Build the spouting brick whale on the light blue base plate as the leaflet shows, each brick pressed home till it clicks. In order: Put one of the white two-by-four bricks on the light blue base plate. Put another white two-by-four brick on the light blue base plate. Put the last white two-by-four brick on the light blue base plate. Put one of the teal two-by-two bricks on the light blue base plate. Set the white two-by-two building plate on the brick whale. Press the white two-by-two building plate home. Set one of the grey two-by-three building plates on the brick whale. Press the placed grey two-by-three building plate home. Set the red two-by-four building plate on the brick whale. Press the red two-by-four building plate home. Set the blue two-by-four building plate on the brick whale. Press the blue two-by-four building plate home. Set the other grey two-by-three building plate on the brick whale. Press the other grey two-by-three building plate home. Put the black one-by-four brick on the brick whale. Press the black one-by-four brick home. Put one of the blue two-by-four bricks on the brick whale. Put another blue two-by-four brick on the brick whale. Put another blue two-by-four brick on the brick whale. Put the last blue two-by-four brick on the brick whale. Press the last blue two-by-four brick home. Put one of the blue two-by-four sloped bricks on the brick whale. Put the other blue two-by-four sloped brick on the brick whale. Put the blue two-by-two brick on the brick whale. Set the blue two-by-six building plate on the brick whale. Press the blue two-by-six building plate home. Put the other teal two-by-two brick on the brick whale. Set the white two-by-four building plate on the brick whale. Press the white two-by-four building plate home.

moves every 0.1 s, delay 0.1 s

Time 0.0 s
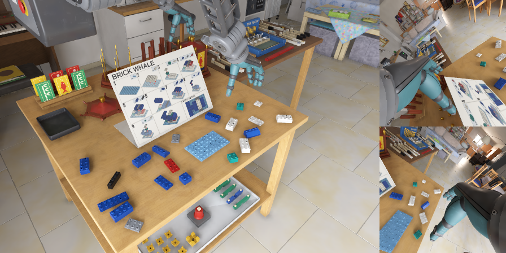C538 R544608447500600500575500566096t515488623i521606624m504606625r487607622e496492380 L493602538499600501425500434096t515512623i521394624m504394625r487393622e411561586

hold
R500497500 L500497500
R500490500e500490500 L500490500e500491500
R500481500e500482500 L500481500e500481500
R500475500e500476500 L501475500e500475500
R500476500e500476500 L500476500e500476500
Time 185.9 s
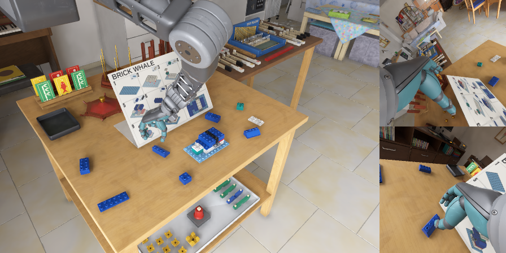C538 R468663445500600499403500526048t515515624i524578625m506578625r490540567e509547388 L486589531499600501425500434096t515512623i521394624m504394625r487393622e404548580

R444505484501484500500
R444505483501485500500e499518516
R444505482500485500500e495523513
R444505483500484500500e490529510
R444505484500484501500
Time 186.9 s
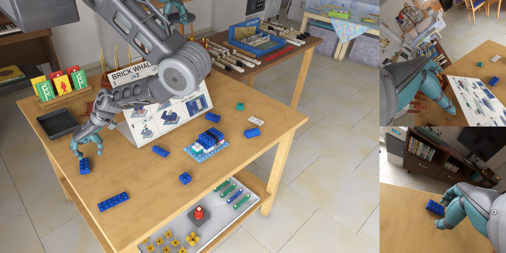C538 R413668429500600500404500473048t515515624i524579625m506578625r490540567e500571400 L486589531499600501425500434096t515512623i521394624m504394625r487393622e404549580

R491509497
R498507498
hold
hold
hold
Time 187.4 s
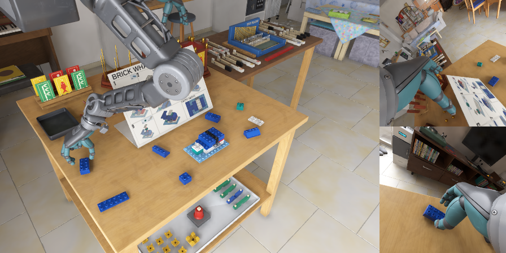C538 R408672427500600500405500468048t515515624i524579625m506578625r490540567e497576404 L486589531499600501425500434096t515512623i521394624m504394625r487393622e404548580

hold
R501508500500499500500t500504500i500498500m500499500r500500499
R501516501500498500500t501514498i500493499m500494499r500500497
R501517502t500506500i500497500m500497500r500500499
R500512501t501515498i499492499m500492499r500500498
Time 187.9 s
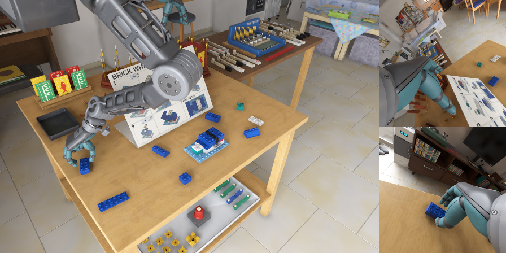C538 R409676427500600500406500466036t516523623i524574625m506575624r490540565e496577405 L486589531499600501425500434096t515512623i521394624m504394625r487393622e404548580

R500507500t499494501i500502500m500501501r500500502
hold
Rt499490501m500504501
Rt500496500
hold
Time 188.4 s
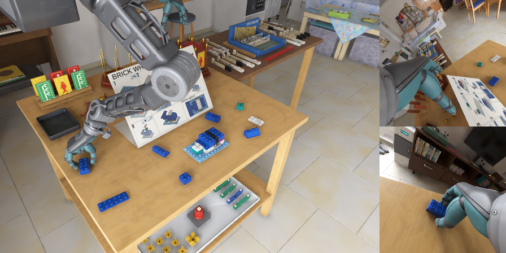C538 R409678428500600500406500466042t515518624i523575625m506575625r490540566e495579407 L486589531499600501425500434096t515512623i521394624m504394625r487393622e404548580

Rt500506500i500496500m500495500
Rt500505500
Rt500505500m500494499
Rt500504500i500496500m500494500
Rm500495500
Rt500504500i500496500m500498500
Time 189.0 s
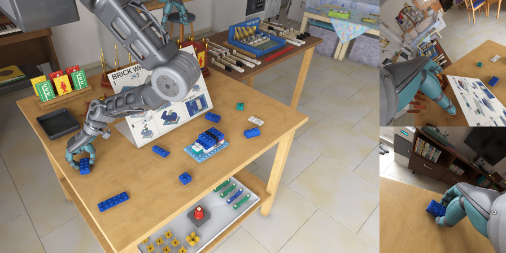C538 R409678427500600500406500466031t515524624i523571625m506569625r490540566e495579407 L486589531499600501425500434096t515512623i521394624m504394625r487393622e404548580

Rt500499500i500496501m500501500
Rt500501499i500501500m500499499
Rt500505499i500500499m500496499r500500498
Ri500500499r500500497
R500498500r500500497
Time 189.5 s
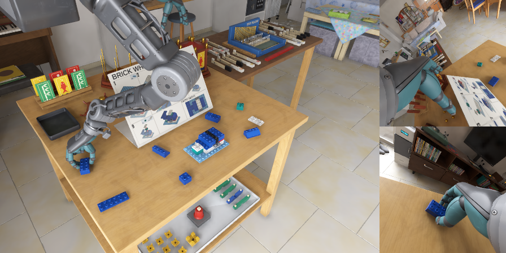C538 R409678427500600500406500466029t515524624i524569625m506568625r490540565e495579407 L486589531499600501425500434096t515512623i521394624m504394625r487393622e404548580

R500494500m500497499r500500497
R500487500i500498500
R500480499r500501498
R508478501500502500500e511486492
R521480504500504500500e516479490
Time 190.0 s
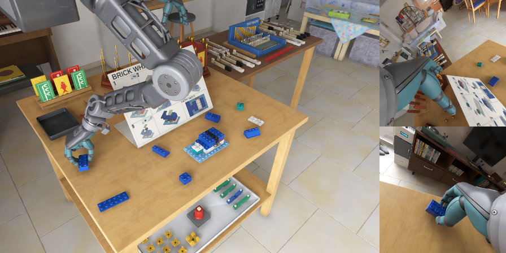C538 R409672427500600500406500466029t515525624i524569625m507568625r490541561e496577405 L486589531499600501425500434096t515512623i521394624m504394625r487393622e404548580

R537486507500509500500e519471484
R550492509500514500500e519465478
R557497510500518500500e517463477
R560500512500519500500
R559501512500519500500
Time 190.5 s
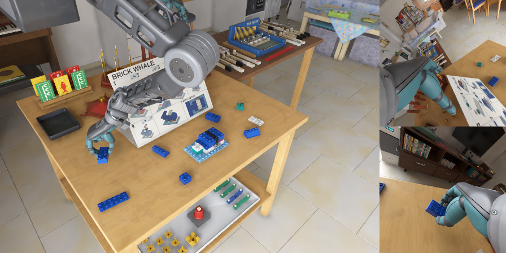C538 R430667431500600500401500487029t515524624i524569625m507568625r490541561e505562396 L486589531499600501425500434096t515512623i521394624m504394625r487393622e404549580

R559500512500519500500
R559500511500519500500
R560500511500520500500
R560499511500520500500
R559497511500519500500
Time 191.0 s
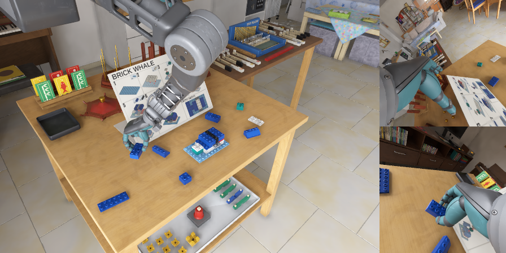C538 R460667438500600500402500521029t515524624i524569625m507568625r490541561e507550387 L486589531499600501425500434096t515512623i521394624m504394625r487393622e404549580

R557493511500519500500
R555485511500519500500
R555482511500520500500
R557486511500520499500
R557493512500519499500
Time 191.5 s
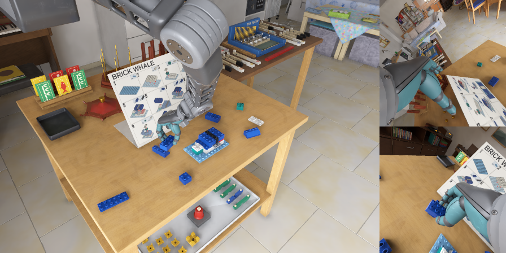C538 R488661443499600500415499552029t515524624i524569625m507568625r490541561e506543381 L486589531499600501425500434096t515512623i521394624m504394625r487393622e404549580

R555497512500519500500
R547501510500517500500
R535506506500513500500e505504510
R520508504500508500500e504504509
R509507502
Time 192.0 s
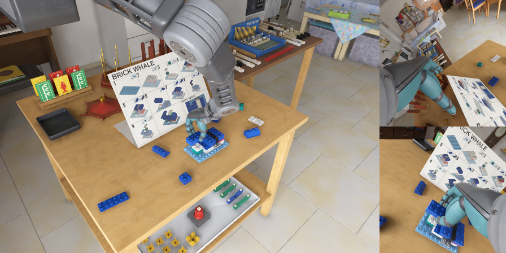C538 R511661448499600500432499573029t515524624i524569625m507568625r490541561e507543383 L486589531499600501425500434096t515512623i521394624m504394625r487393622e404549580

R502505500
hold
R500500500
hold
hold
R499508501500498499500t501508499i499497500m500496499
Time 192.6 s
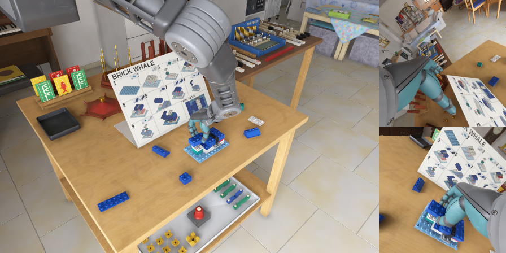C538 R512662448500600500433500575029t515524624i524569625m507568625r490541561e507544384 L486589531499600501425500434096t515512623i521394624m504394625r487393622e404548580

R498515501500497499500t502520495i499491498m499490497
R498514502t504532488i498485495m499484493r500500498
R499507501500499500500t504537484i498481493m499481491r500501497
R501502500t504538483i498481493m499480491
Rt504537484r500501498
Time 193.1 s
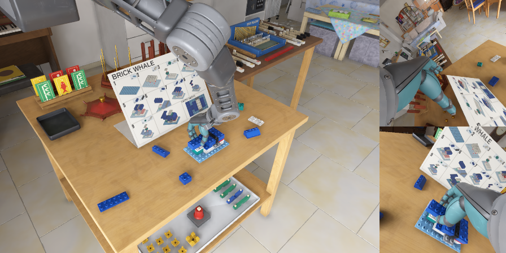C538 R512667448500600500431500573025t516527624i524568625m506567625r490542559e508547387 L486589531499600501425500434096t515512623i521394624m504394625r487393622e404548580

Rr500501498
Rr500501498
hold
R500501500
R502503500
R502504500500499500500
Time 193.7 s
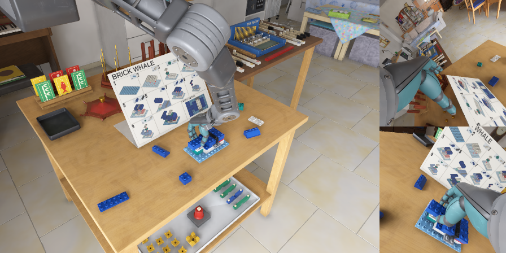C538 R512667448500600500431500573025t516527624i524568625m506567625r490543556e508547387 L486589531499600501425500434096t515512623i521394624m504394625r487393622e404548580

R502504501
hold
R499502501
R499501500
R501501499
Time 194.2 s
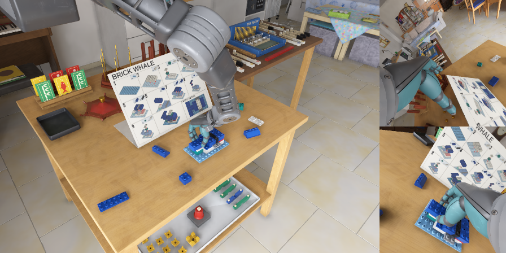C538 R513669449500600500431500572025t516527624i524567625m506567625r490543556e508549388 L486589531499600501425500434096t515512623i521394624m504394625r487393622e404548580

hold
R500501499
R499501500
hold
R499503499
R498506498499500501500
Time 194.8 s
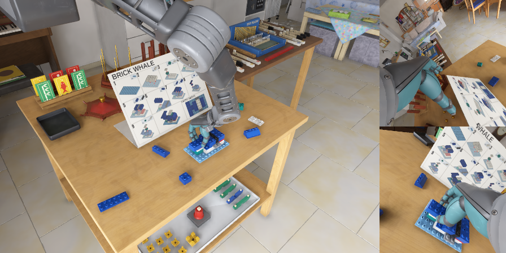C538 R513669449501600500431500572025t516527624i524567625m506567625r490543556e508549388 L486589531499600501425500434096t515512623i521394624m504394625r487393622e404548580

R498510498
R496513497
R496514496
hold
hold
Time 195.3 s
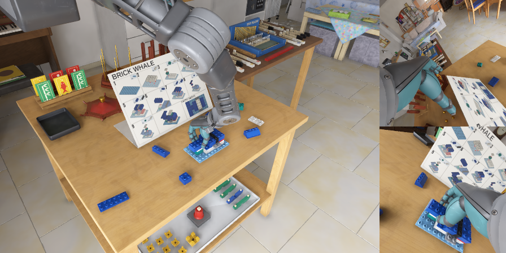C538 R513670449500600500431500572025t515526624i524567624m506566624r490543556e508550389 L487589531499600501425500434096t515512623i521394624m504394625r487393622e404548580

hold
R498505497t503530489i498487497m500486495
R499499499500500500500t501511498i499495499m500495499
R500499499t500499500i500501500m500501500
Rt500497500i500503500m500503500
Rt500496500i500505500m500504500
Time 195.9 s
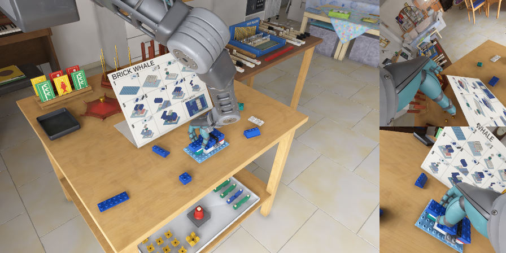C538 R512670448500600500431500572028t515525625i523568625m506567625r490543556e508550389 L486589531499600501425500434096t515512623i521394624m504394625r487393622e404549580

R500499501t500488499i500513500m500512500r500498504
R500496501t500490500i500510501m500509501r500499505
R500491500t500495500i500504501r500499505
R501486500m500501500r500499505
R501482502r500499505
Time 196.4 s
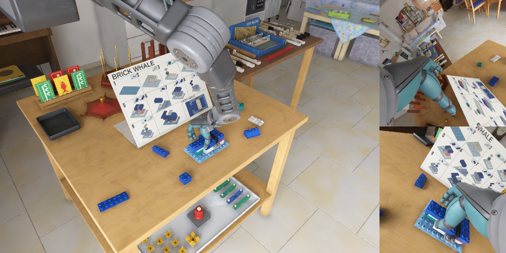C538 R513668449500600500431500572050t515514624i523580625m506578626r490542561e508548388 L486589531499600501425500434096t515512623i521394624m504394625r487393622e404548580

R504481512500504500500t500501500r500499504
R507484523500509500500
R510491532500516500500
R511497536500522500500
R511500537500526500500
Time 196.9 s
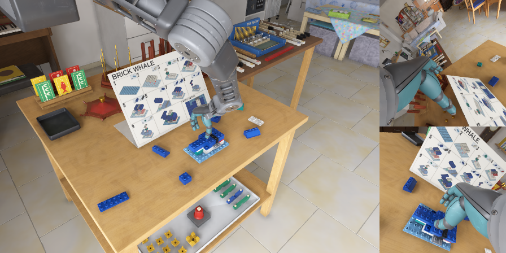C538 R515661456500600500439500579048t515515624i523578626m506578625r490540566e509545387 L486589531499600501425500434096t515512623i521394624m504394625r487393622e404548580

R511501538500527500500
R512501538500526500500
R512502538500526500500
R511501538500526500500
R510501538500527500500
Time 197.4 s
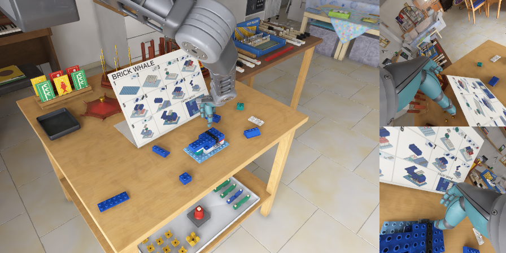C538 R521661475499600500480500598048t515515624i523578626m506578625r490540566e512546395 L486589531499600501425500434096t515512623i521394624m504394625r487393622e404548580

R510501539500527500500
R513501538500527499500e517477566
R514505535500526499500e508489559
R511511531499526499500e500502547
R507517526499523500500e496513537
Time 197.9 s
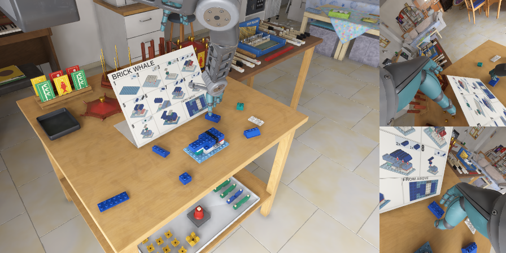C538 R527662494500600501526499597048t515515624i523578626m506578625r490540566e520538422 L486589531499600501425500434096t515512623i521394624m504394625r487393622e404549580

R504522518499519500500e493521524
R502521508500511500500e493522511
R500515503e494517502
R500508500e497509498
Re499504499
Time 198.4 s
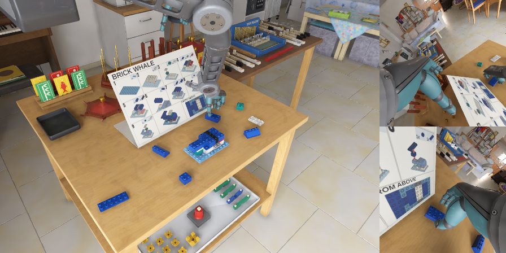C538 R529670502500600500550500586048t515515624i523578626m506578625r490540566e517546433 L486589531499600501425500434096t515512623i521394624m504394625r487393622e404548580

R500500500500500500500
hold
hold
R500508499t500504500i500498500m500499500e497510496
R500515499t501514498i500493499m500494499r500500498e494518494
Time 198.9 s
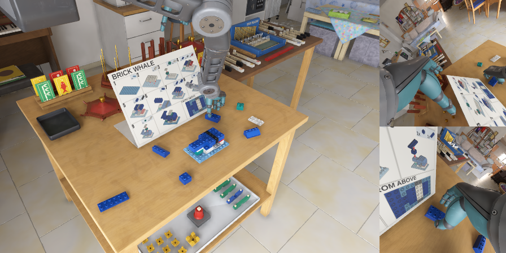C538 R529671502500600500550500587048t515515624i523578626m506578625r490540566e517547433 L486589531499600501425500434096t515512623i521394624m504394625r487393622e404548580

R499517498t500506500i500497500m500497500r500500499e493520494
R500511499t501514498i500492499m500492499r500500498e495514496
R501506500t499494501i500502500m500501501r500500501e497508497
hold
Rt499490501
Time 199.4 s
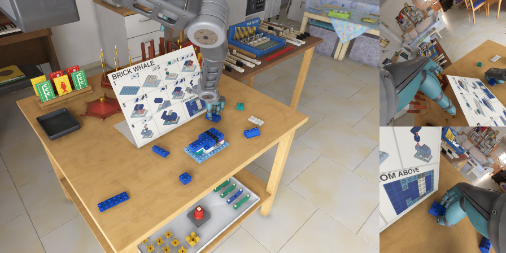C538 R529677501500600500550500587030t516526624i523572625m506572625r490540565e515554431 L486589531499600501425500434096t515512623i521394624m504394625r487393622e404549580

Rt500496500
Rt500499500
Rt500506500i500496500m500495500
hold
Rt500505500i500496500m500494500
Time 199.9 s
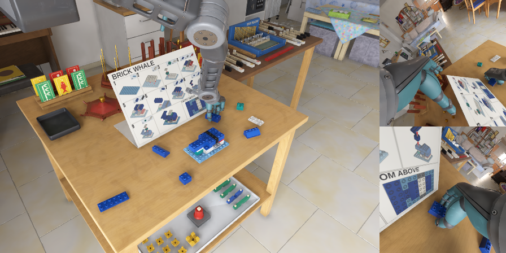C538 R529677502500600500550500587037t515521624i523573625m506573626r490540566e514554431 L486589531499600501425500434096t515512623i521394624m504394625r487393622e404549580

Rt500505500i500496500m500494500
Rt500504500i500496500m500494500
Rt500499500i500496500m500499500
Rt500501499i501500500m500498499
Rt500506499i500499500m500497499r500500499
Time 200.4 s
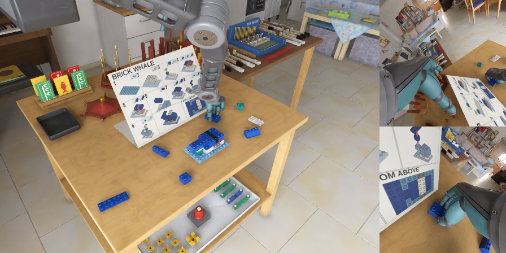C538 R529677502500600500550500587030t515523625i523568625m506567626r490540566e514554431 L486589531499600501425500434096t515512623i521394624m504394625r487393622e404549580

R500498500t501507499m500497499r500500497
R500494500
R501488500t500505499r500500497e504491494
R501480500i500498499r500501498e506487489
R500473497500501500500r500501498e507483482
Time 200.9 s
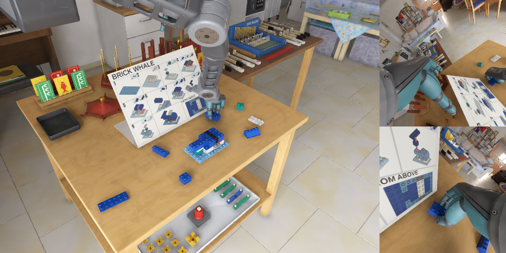C538 R530674501500600500550500587029t515525624i524569626m506567626r490540562e515552430 L486589531499600501425500434096t515512623i521394624m504394625r487393622e404549580

R499466492500502500500e508479474
R498468481500505500500e505482464
R496476469500507500500e500489455
R495486459500509500500
R494493454500509500500
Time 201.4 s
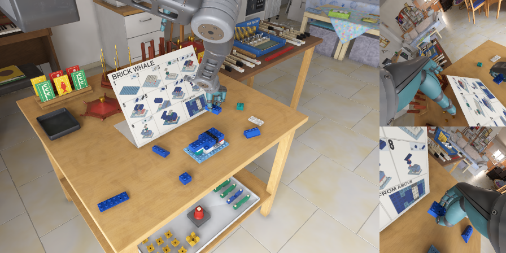C538 R528660493500600500556500583028t515524624i524569625m506567626r490541561e518544415 L486589531499600500425500434096t515512623i521394624m504394625r487393622e404549580

R494496454500509500500
R494497454500509500500
R494497454500510500500
R494498453500510500500
R494501458500508501500e489493473
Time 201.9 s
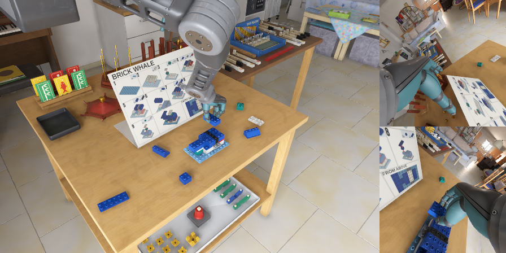C538 R525658470500600500569500572028t515524624i524569625m506567626r490541561e513542394 L486589531499600500425500434096t515512623i521394624m504394625r487393622e404549580

R496505468500506501500
R497507481500504500500
R498507491
R499505497
hold
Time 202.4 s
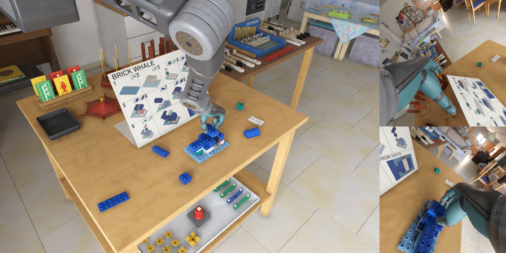C538 R523660458500600500575500566028t515524624i524569625m506567626r490541561e509541386 L486589531499600501425500434096t515512623i521394624m504394625r487393622e404549580

hold
hold
R500502499499498500500t500508498i500497499m500495498
R500504499498496499500t501520495i499491498m499489496
R499505499499496499500t502533488i498485496m499483493r500500499
R499504500t504538484i498482494m499480491r500501497
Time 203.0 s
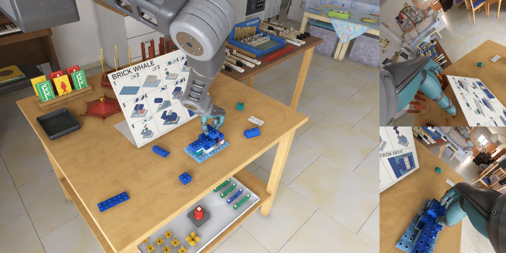C538 R524661457501600499573500569027t515526624i524568625m506567625r490541561e509541386 L486589531499600501425500434096t515512623i521394624m504394625r487393622e404549580

Rt504538484i498482494
Rm499480491r500501497
hold
Rr500501498
hold
R500501500
R500503499500501501500
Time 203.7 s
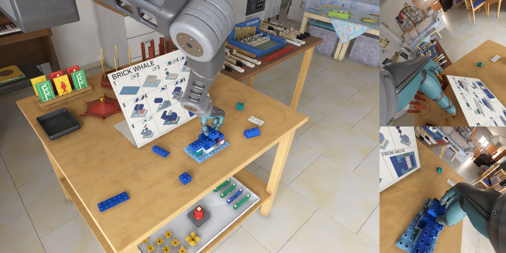C538 R523662457501600499572500569025t515527624i524567625m506567625r490543556e510542387 L486589531499600501425500434096t515512623i521394624m504394625r487393622e404549580

R500504499
R500504500
R499502500
R498501499
hold
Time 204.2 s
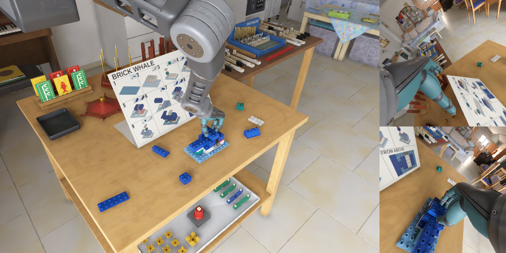C538 R523664457500600499573501569025t515527624i524567625m506567625r490543556e510543387 L486589531499600501425500434096t515512623i521394624m504394625r487393622e404549580

R501501498
R502501499
R502501502
R500502503
R499502501
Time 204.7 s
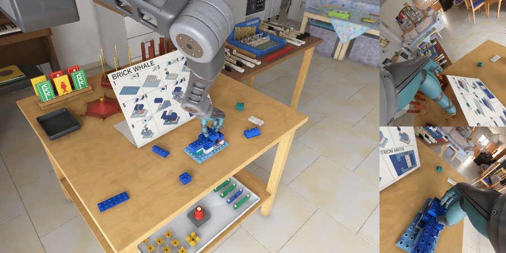C538 R523664457500600499573501569025t515527624i524567625m506567625r490543556e509542387 L486589531499600501425500434096t515512623i521394624m504394625r487393622e404549580

R498504499
R498507498
R497512497
R496516496499500501500
R495517495
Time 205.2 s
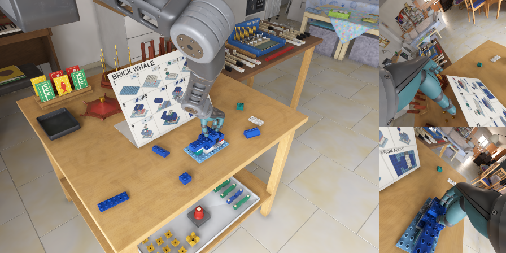C538 R523664457501600500573500569025t515526624i524567624m506566625r490543556e509543387 L486589531499600501425500434096t515512623i521394624m504394625r487393622e404548580

R494516494
hold
hold
R497506497
R499499499500500500500
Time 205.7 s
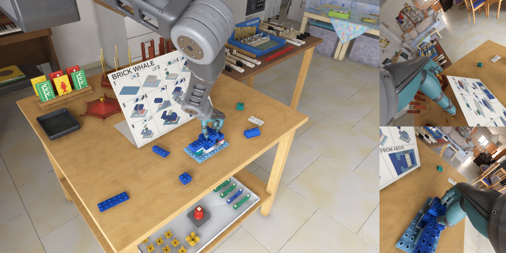C538 R524665457500600499573500569025t515526624i524566624m506566624r490543556e509544388 L487589531499600501425500434096t515512623i521394624m504394625r487393622e404549580

R500495499e501495499
R500493500
hold
hold
hold
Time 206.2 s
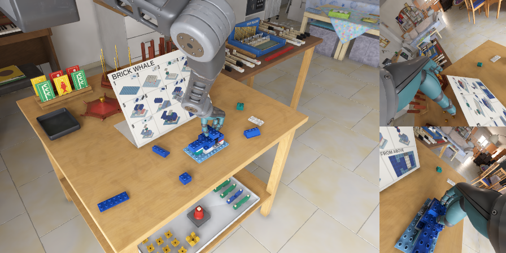C538 R524663457501600500573500569025t515526624i524566624m506566625r490543556e510542387 L486589531499600501425500434096t515512623i521394624m504394625r487393622e404549580

R499502500499501499500
R498504500499502497500
R497505500
R498504500
R499502499
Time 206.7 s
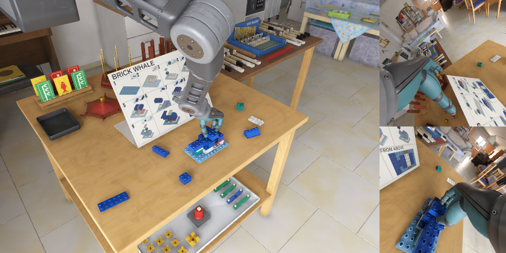C538 R523664457503600499574499567025t515526624i524566624m506566625r490543556e510543388 L486589531499600501425500434096t515512623i521394624m504394625r487393622e404548580

R499501499
R499501500
R499501503
R501501503
R503501501
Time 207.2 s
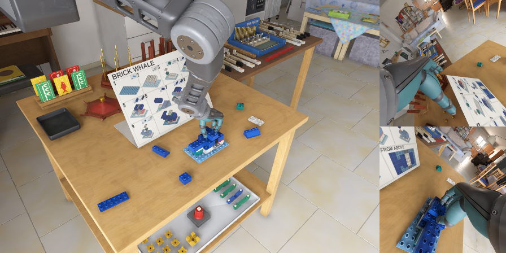C538 R523665457503600499574499567025t515526624i524566624m506566625r490543556e510544388 L486589531499600501425500434096t515512623i521394624m504394625r487393622e404548580

R503501498
R500501497
R498504498499500500500
R497508499
R497512498
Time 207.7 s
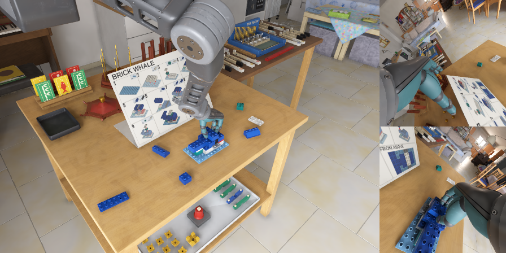C538 R523665457503600498574499568025t514526624i524566624m506566625r490543556e510544388 L486589531499600501425500434096t515512623i521394624m504394625r487393622e404548580

R495516496499500501500
R495517496
hold
hold
hold
hold
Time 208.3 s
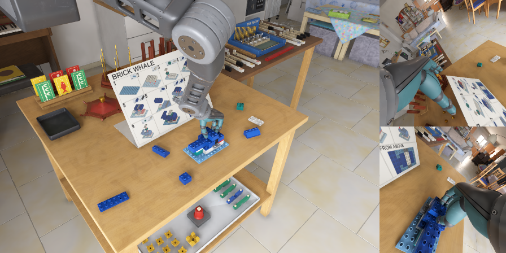C538 R523665457503600497574500567025t514525624i524566624m506565624r490543556e510544389 L487589531500600500425500434096t515512623i521394624m504394625r487393622e404548580

R497507497t502521494i499492498m500490497
R499499499t501500500i500499500m500499500
R500497500t500498500i500502500m500502500
R500498500t500496500i500504500m500504500
Rt500493499i500509500m500508500r500499502
R500498500i500508501r500499505
